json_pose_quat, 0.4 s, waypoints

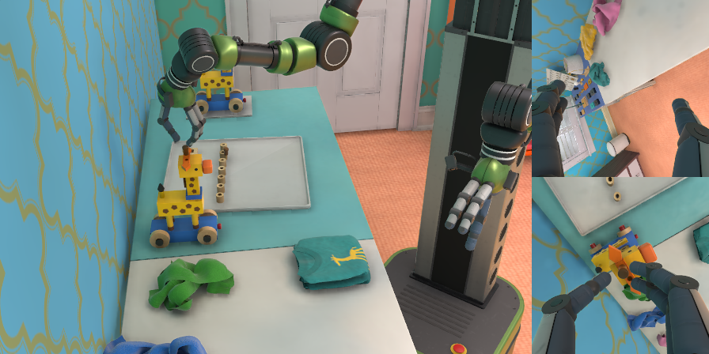R 599 -474 287, -1 3 -100, -29 96 3, 23, tips 0 -20 145, 12 20 146, -12 20 147. L 600 221 317, 75 0 -66, -66 0 -75, 126, tips 0 75 145, 12 -74 147, -12 -74 147. Base. Camera 1478 479 1029, -65 -52 -56, -61 79 -4
{"right": {"position": [0.599, -0.474, 0.287], "rotation": [0.004, 0.146, -0.989, -0.017], "gripper": 0.023, "thumb": [0.000, -0.020, 0.145], "index": [0.012, 0.020, 0.146], "middle": [-0.012, 0.020, 0.147]}, "left": {"position": [0.600, 0.221, 0.317], "rotation": [0.290, -0.645, 0.645, -0.290], "gripper": 0.126, "thumb": [0.000, 0.075, 0.145], "index": [0.012, -0.074, 0.147], "middle": [-0.012, -0.074, 0.147]}, "base": [0.000, 0.000, 0.000]}

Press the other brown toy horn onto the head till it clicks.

{"right": {"position": [0.469, -0.539, 0.260], "rotation": [0.002, 0.146, -0.989, -0.014], "gripper": 0.024, "index": [0.012, 0.021, 0.146]}}
